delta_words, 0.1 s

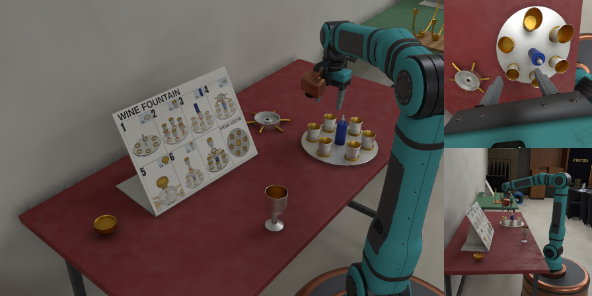R 338 751 1378, 0 100 0, 73 0 -68, 66. Camera 899, 0 56 83, 100 1 0

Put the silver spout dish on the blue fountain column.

R left 71 down 15 away 47 ccw 7 open 40
